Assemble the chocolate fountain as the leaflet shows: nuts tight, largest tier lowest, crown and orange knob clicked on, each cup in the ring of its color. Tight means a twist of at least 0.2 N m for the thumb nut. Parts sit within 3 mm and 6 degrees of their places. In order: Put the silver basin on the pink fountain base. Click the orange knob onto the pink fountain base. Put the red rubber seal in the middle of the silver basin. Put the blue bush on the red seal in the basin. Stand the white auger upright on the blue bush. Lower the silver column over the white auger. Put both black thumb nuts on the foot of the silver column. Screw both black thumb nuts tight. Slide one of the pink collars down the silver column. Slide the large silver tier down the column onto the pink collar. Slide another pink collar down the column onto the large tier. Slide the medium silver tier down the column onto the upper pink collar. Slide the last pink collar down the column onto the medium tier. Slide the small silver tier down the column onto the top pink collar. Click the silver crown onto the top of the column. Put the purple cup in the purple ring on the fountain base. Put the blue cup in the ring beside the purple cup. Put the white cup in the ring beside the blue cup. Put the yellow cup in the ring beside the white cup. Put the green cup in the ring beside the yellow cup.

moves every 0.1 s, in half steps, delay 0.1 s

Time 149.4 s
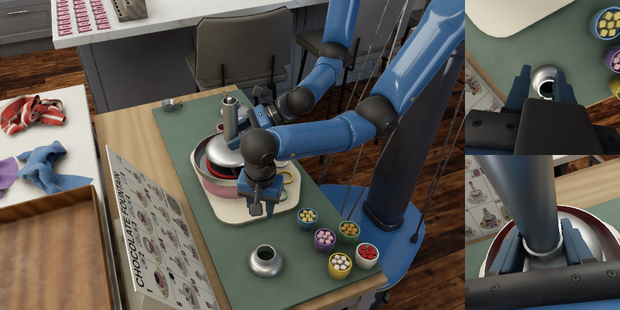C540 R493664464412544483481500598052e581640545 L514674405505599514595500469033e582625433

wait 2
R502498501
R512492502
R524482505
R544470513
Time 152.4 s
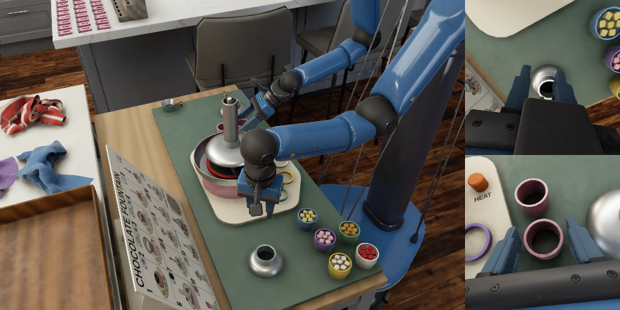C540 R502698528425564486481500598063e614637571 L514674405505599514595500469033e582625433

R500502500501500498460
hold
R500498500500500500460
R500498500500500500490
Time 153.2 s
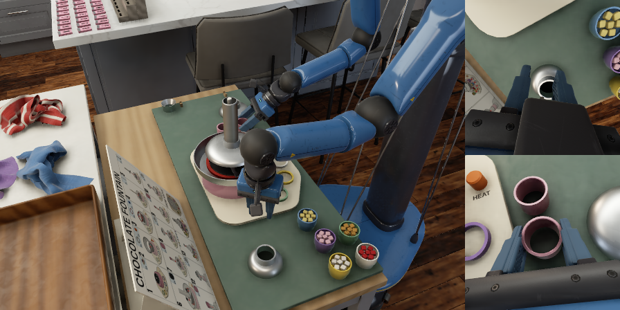C540 R502698528425565485480500598047e614637571 L514674405505599514595500469033e582625433

R498434482
R497416464
R492404448
R490398436
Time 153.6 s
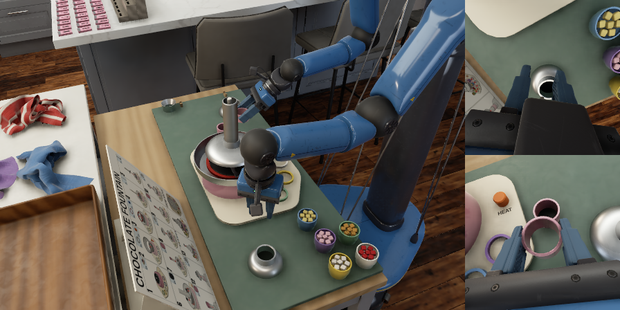C540 R501682523425565485480500598047e614637573 L514674405505599514595500469033e582625433

R491396430
R490394427
R489394429
R490396427
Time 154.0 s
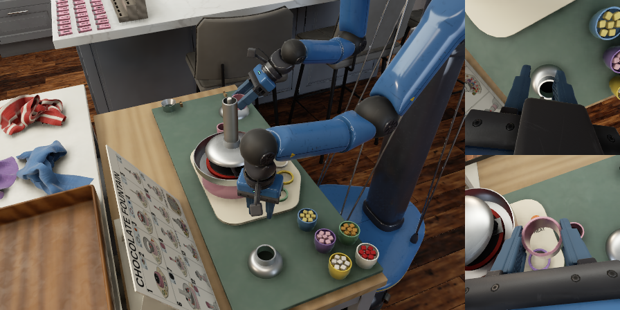C540 R499656505425565485480500598047e598641567 L514674405505599514595500469033e582625433

R491396428
R491394428
R490396427
R490406425
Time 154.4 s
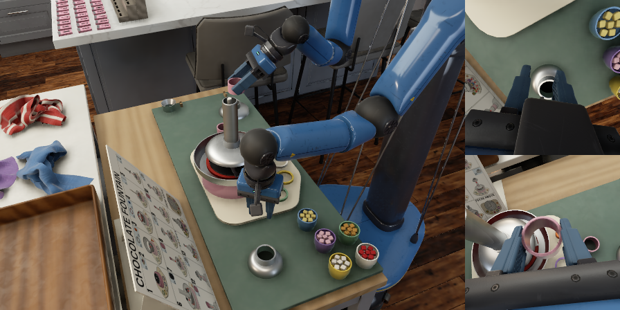C540 R497633489425565485480500598047e581641549 L514674405505599514595500469033e582625433

R490422421
R489456412
R488488410
R490504427
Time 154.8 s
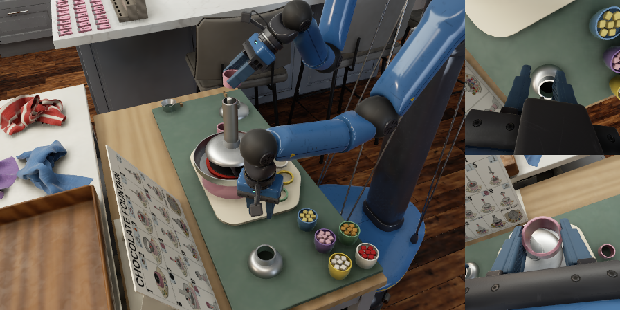C540 R495622473425565485481500598047e572637534 L514674404505599514595500469033e582625433

R495510453
R498508478
hold
hold
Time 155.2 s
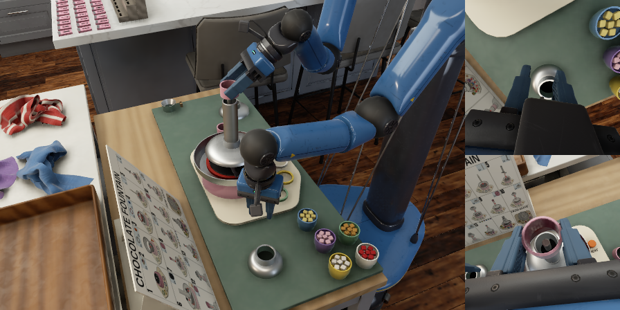C540 R493624464425565485480500598047e570634527 L514674404505599514595500469033e582625433

hold
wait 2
R500504500
R500512500499500502500
R500528500
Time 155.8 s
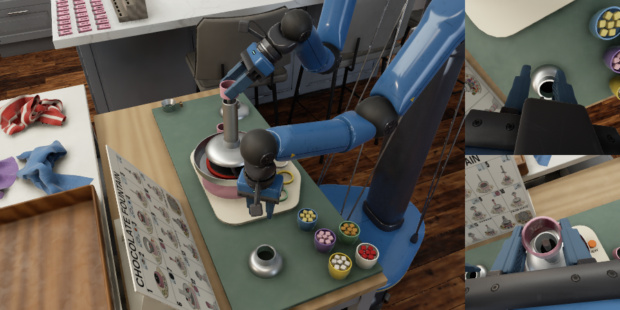C540 R493624464425565485480500598047e570634527 L514674404505599514595500469033e582625433

R500546500
R500566500
R500582500
R500590500
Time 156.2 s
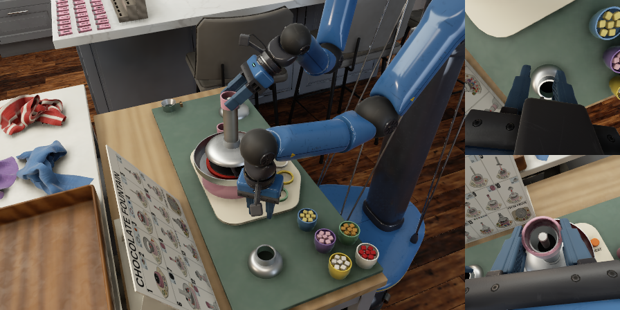C540 R493634464425564485480500598047e573636532 L514674404505599514595500469033e582625433

R500592500
R502580501
R502564501
R500540500
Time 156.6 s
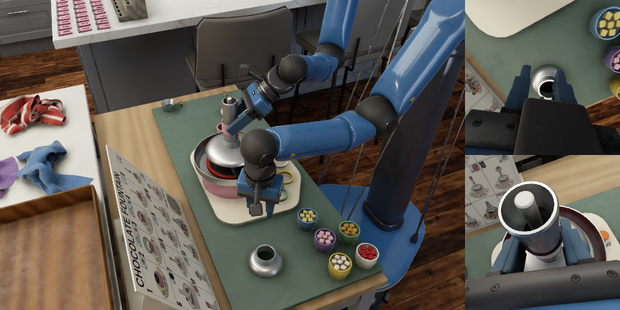C540 R493655464425564485480500598047e577639539 L514674405505599514595500469033e582625433

R500520500
hold
hold
R502502501500500500512
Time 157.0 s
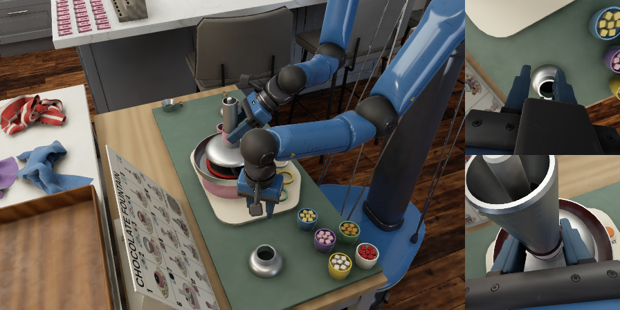C540 R493659464425564485480500598047e577639540 L514674405505599514595500469033e582625433

hold
hold
hold
hold
hold
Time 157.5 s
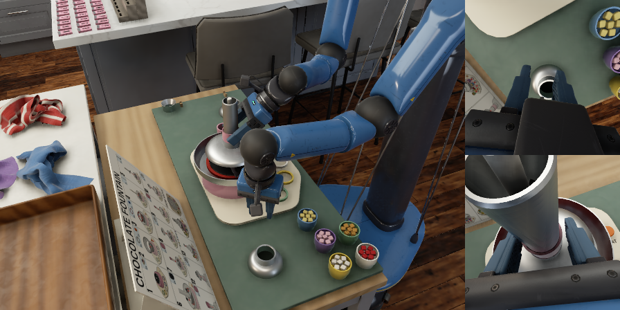C540 R493660464425564485480500598059e577639540 L514674405505599514595500469033e582625433

R504492500
R512484502
R526472506
R543454510
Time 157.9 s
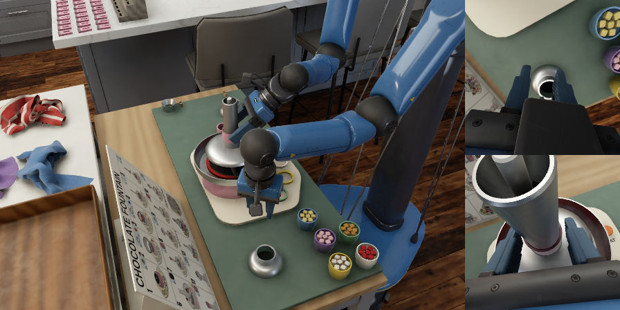C540 R495657464425564485480500598059e578639540 L514674404505599514595500469033e582625433

R556442517
R559440525500502500500
R545458543499506502500
R521492573500512504500
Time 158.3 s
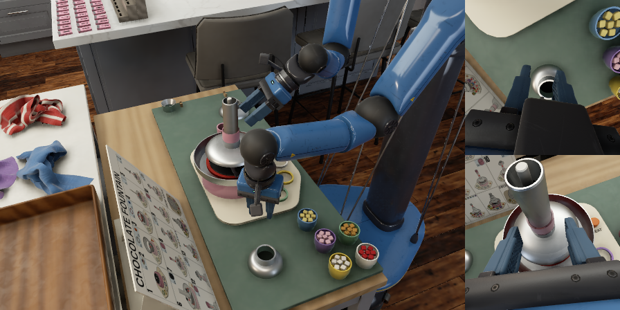C540 R508645470424563486482501598059e582641545 L514674404505599515595500469033e582625433

R499520596500516506505
R483540609499518508500
R479548616501520509500
R478550618501520509500
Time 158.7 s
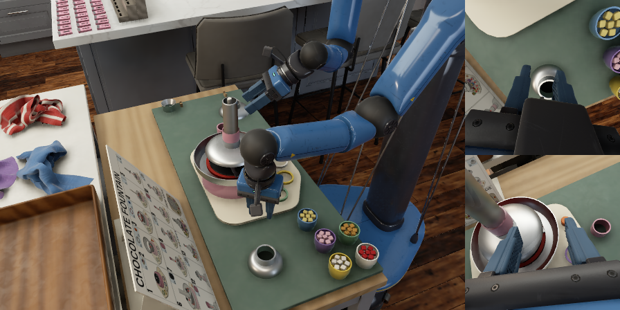C540 R506651490420560494493500600059e588642558 L514674405505599514595500469033e582625433

R479550614500520511500
R479548614500520511500
R479548616501518509500
R479550616501518509500
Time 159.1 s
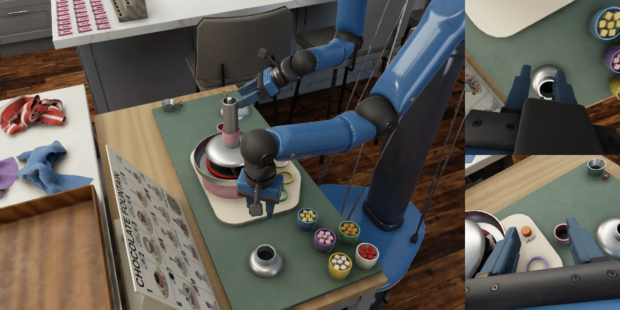C540 R501663519416553508509500600064e603639574 L514674404505599514595500469033e582625433

R479552616503520510500
R479550616503520510500
R477548614503520510500
R479546610503518510500
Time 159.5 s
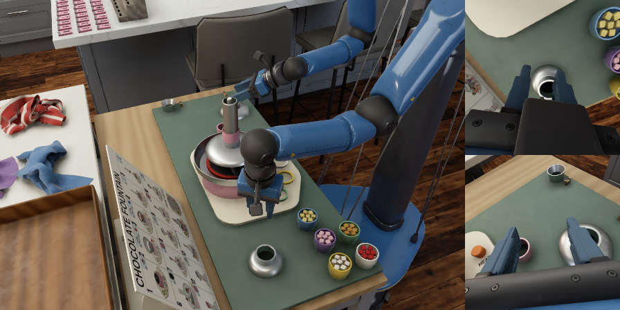C540 R496674545414547521524500597064e614637574 L514674405505599514595500469033e582625433

R484538590503516508500
R490528560502512505500
R493516534
hold
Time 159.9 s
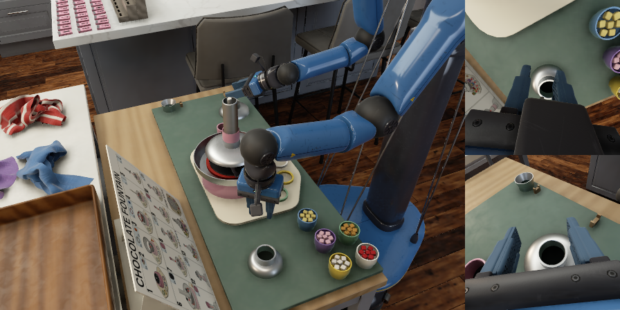C540 R493681558415544528532500595064e617637569 L514674405505599514595500469033e582625433

hold
R500498500
hold
R500508500
R500522500
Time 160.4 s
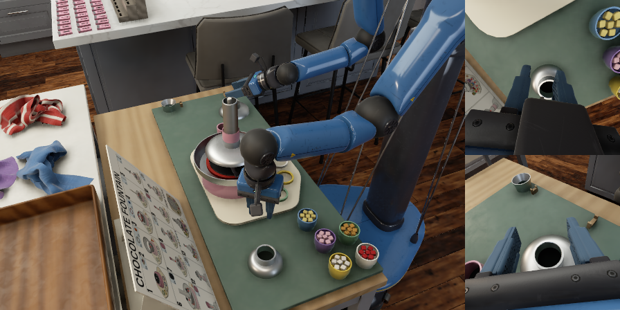C540 R493681559415544528532500595064e617637568 L514674405505599514595500469033e582625433

R500538500500502500500
R502552501
R503550499
R503532499
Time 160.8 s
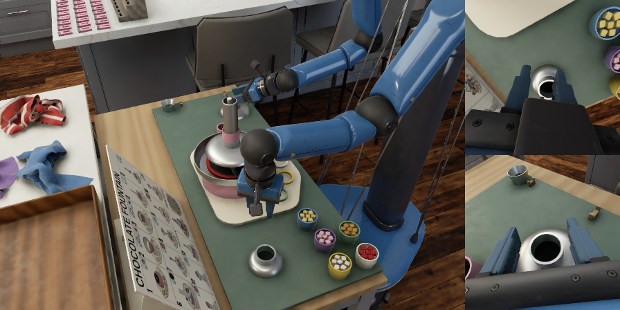C540 R493689559415544529533500595064e615637568 L514674405505599514595500469033e582625433

R500516500500500500460
R500506500500500500460
R500500500500500500460
R500498500500500500460
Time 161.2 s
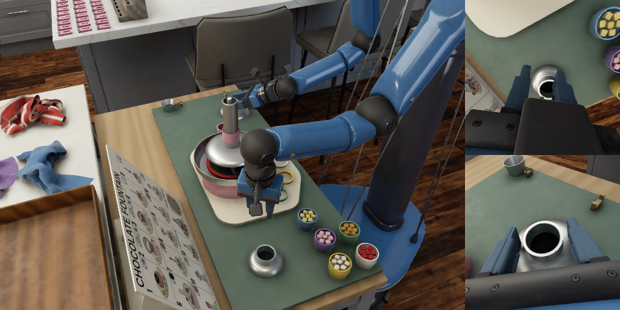C540 R493694559415543529533500595058e613638567 L514674405505599514595500469033e582625433

R500498500500500500490
R500498500500500500490
R500494500500500500490
R500484500
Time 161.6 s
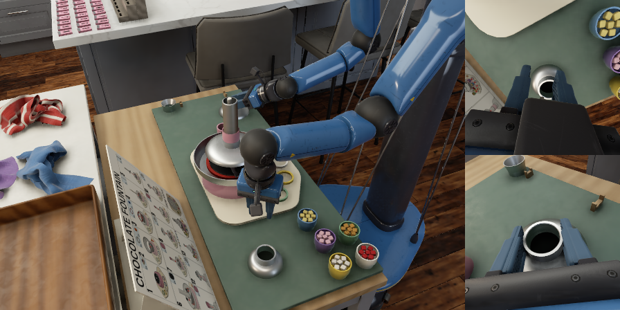C540 R493693559415544529533500595048e613638567 L514674405505599514595500469033e582625433

R501466496
R502448488500498500500
R501430470500494500500
R499416446500492500500
